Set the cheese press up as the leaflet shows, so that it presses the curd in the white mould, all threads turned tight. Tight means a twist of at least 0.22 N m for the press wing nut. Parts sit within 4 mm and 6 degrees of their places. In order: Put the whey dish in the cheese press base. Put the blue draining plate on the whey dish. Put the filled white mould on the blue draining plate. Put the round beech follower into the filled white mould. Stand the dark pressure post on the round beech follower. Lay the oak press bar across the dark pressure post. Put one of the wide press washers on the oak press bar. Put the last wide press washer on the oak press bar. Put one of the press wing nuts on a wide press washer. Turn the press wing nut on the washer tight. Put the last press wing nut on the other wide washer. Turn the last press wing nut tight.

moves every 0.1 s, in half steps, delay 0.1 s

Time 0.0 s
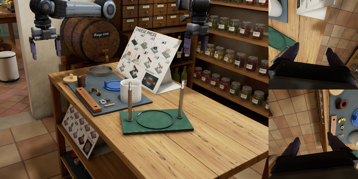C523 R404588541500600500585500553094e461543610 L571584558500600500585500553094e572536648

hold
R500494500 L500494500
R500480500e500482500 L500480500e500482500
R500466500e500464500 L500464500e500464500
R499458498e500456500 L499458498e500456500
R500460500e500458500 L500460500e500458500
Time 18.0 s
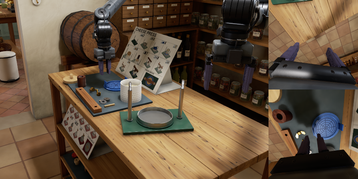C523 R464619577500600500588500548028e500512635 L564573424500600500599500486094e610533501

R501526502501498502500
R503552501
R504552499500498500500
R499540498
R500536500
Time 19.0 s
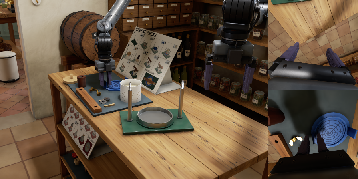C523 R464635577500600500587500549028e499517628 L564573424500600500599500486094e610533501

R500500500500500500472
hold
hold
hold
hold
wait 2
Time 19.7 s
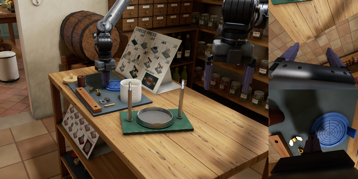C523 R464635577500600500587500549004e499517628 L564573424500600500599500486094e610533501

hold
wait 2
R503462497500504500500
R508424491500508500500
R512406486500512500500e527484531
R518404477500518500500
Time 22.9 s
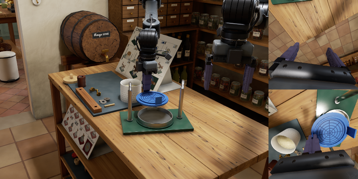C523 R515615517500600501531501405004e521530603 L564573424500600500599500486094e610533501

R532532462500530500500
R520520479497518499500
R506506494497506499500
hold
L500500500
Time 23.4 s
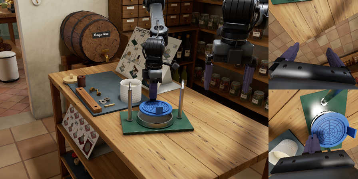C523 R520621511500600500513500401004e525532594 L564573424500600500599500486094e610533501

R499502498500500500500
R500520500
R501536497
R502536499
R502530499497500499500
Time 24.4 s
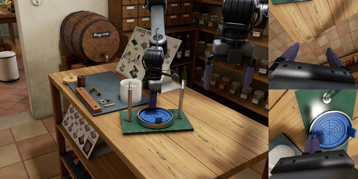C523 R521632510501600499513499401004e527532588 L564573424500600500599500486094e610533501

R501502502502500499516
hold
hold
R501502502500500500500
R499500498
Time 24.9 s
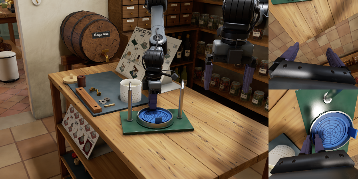C523 R521632511501600500513500401020e527532588 L564573424500600500599500486094e610533501

hold
R498480501
R499446503
R489430516500492500510
R471434539500480500500
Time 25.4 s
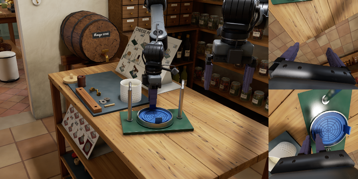C523 R520624511501600500514500401020e526532591 L564573424500600500599500486094e610533501

R455450557500472500500
R450466567500466500500
R449478569500464500500
R447486570503464501500
R446490568503466501500e502480550
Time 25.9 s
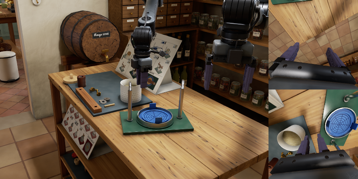C523 R508613528501600500542499409030e524528609 L564573424500600500599500486094e610533501

R448492567500466500500e510480545
R449494569500464500500
R449494569500464500500
R450492565500466500500
R454494559500470500500
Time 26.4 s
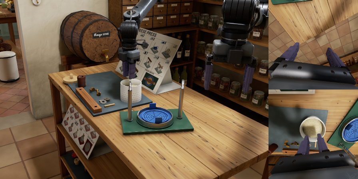C523 R493611547500600500570500429030e528523621 L564573424500600500599500486094e610533501

R466496545500478500500
R485498520
R499500503
hold
hold
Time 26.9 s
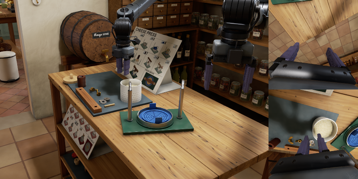C523 R488610554500600500579500439030e530521624 L564573424500600500599500486094e610533501

R500524500
R503548501501500502500
R501548502
R501540502
R502538499
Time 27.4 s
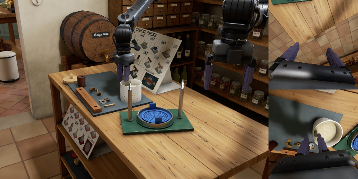C523 R488619555500600501579501439030e524521624 L564573424500600500599500486094e610533501

R500536500
R500522500
hold
R500500500
hold
R500500500500500500470
hold
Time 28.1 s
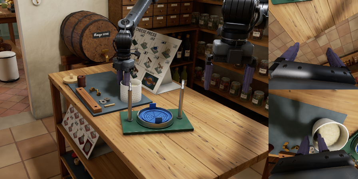C523 R488626554499600500579501439030e521522622 L564573424500600500599500486094e610533501

hold
hold
hold
hold
hold
hold
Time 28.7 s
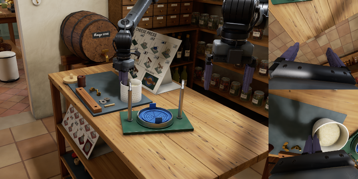C523 R488625554500600500579500439005e522523622 L564573424500600500599500486094e610533501

hold
hold
R510470484501502502500
R520442464500504500500
R529436440499508498500
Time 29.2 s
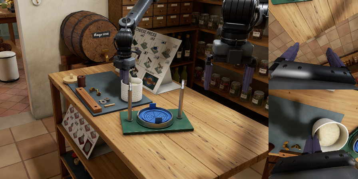C523 R490621552499600501578501438005e522522623 L564573424500600500599500486094e610533501

R539442426500512500500
R547450417498512501500
R546458416497512499500
R547472411497514499500
R550486408499514498500
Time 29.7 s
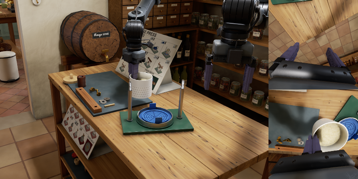C523 R501608531499600501571501430005e522526616 L564573424500600500599500486094e610533501

R551494410499512496500
R551496410497512497500
R546506422497512499500
R536514436497510499500
R520508464
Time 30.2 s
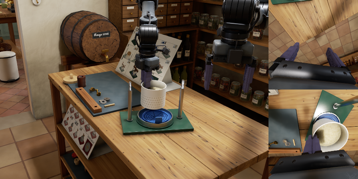C523 R514609508499600501562501421004e517531597 L564573424500600500599500486094e610533501

R507500489
hold
hold
R501518497
R501538497
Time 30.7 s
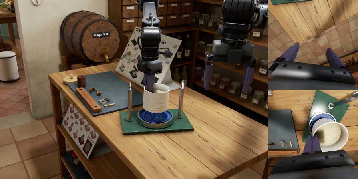C523 R515610505500600500561500421004e517532593 L564573424500600500599500486094e610533501

R502538499
R502530499
R500524500
R499518498
R499510498
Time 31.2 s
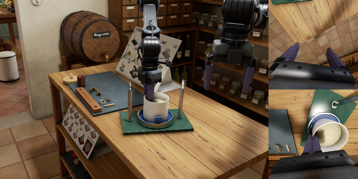C523 R516620505500600501561501421004e518532589 L564573424500600500599500486094e610533501

R500502500
R501500502500502500500
hold
R501502502502500499515
hold
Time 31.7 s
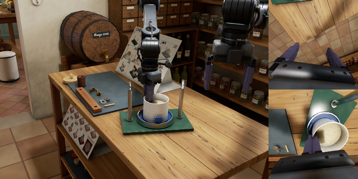C523 R516621505500600500560500420004e518532589 L564573424500600500599500486094e610533501

hold
hold
hold
R499500498500500500500
R498494501
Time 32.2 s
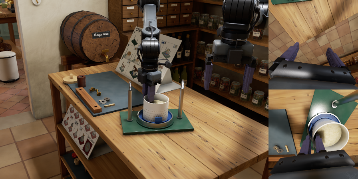C523 R516621505501600500561500420019e518532589 L564573424500600500599500486094e610533501

R497464503500498500500
R489436512500496500524
R465444535500490500500
R440470560500482500500
R425490573500478500500
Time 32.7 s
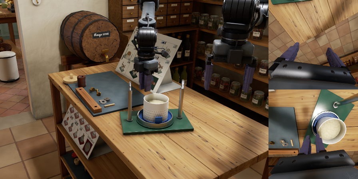C523 R510610510500600500565500424019e518532596 L564573424500600500599500486094e610533501

R423502574500478500500
R423508574501478502500
R423510574503476501500e508490531
R422510576502476499500e507492523
R423510574500478500500e507494516
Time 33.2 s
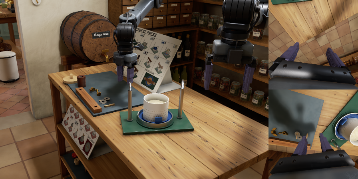C523 R489611531500600500580500441043e522528608 L564573424500600500599501486094e610533501

R424510575500478500500
R423510574500478500500
R422510572500478500500
R423508574501478502500
R423508574501478502500
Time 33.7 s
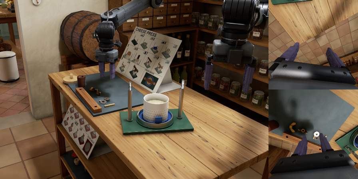C523 R467614552500600500591500459043e522528611 L564573424500600500599500486094e610533501

R421508574500478500500
R421508572500478500500
R423510574502476499500
R423510574502476499500
R423508574500478500500
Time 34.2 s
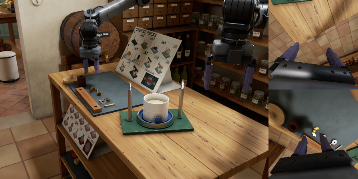C523 R446617572500600500598500481043e509526615 L564573424500600500599500486094e610533501

R423508574501478502500
R423508574501478502500
R423508574500478500500
R423508574500478500500
R431508565500480500500
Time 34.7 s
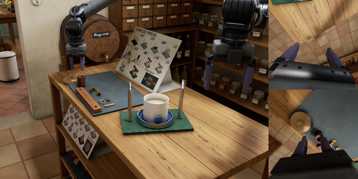C523 R424619593500600500600500503043e490518621 L564573424500600500599500486094e610533501

R444506554500484500500
R468504531501490502500
hold
R502500499500500500500
hold
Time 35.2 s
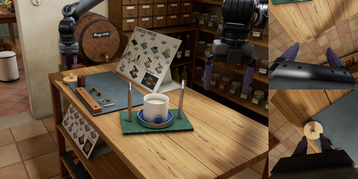C523 R414620603500600500599500513043e478513620 L564573424500600500599500486094e610533501

hold
R499526498
R499550498
R501550497
R500542500
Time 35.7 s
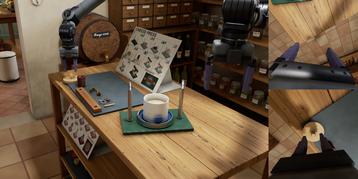C523 R414627602500600500599500513043e476514616 L564573424500600500599500486094e610533501

R501538502
R500534500
R500520500
hold
hold
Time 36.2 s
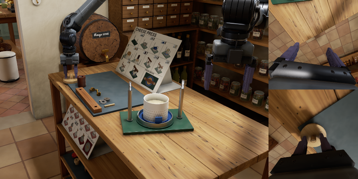C523 R414635603500600500599500513043e471515607 L564573424500600500599500486094e610533501

hold
R499500498500500500465
hold
hold
hold
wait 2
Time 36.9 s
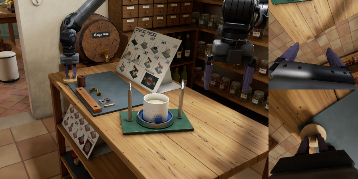C523 R414635602500600500599500513023e471515607 L564573424500600500599500486094e610533501

hold
hold
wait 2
R503468497500502500500
R508436491500504500500
R522426484500506500500
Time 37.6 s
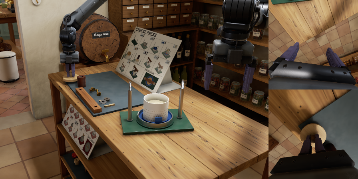C523 R414630602499600500599501512017e473515610 L564573424500600500599500486094e610533501

R537424465499512498500
R556438446499518498500
R569464433500524500500
R577484426500526500500
R578490424499528498500
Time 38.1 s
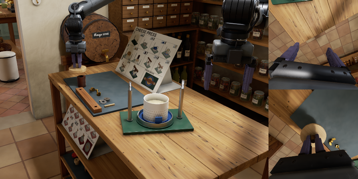C523 R428615588499600501600501496017e489517623 L564573424500600500599500486094e610533501

R578490424499528498500
R578490424500526500500e570530471
R578490424500526500500
R578490424500528500500
R574490423500526500500
